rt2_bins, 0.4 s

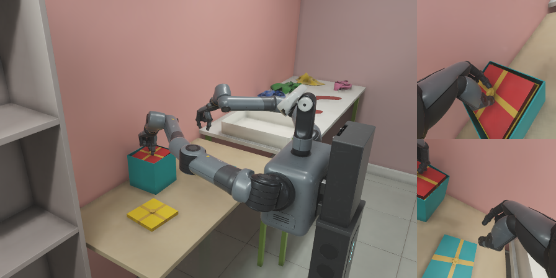R 642 -299 992, 0 0 -100, 97 -22 0, 16, tips 17 24 123, 26 69 125, 6 43 75, -13 40 66. L 779 -44 926, 0 0 -100, -92 39 0, 9, tips 17 -27 124, 25 -63 125, 6 -44 69, -13 -41 61. Base. Camera -288 1114 1698, 49 -77 -42, -84 -54 1

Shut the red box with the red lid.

0 128 128 128 128 128 128 213 128 128 128 128 128 128 128 128 128 128 128 128 127 128 122 136 133 126 255 128 128 128 128 128 128 128 128 128 128 128 128 128 128 128
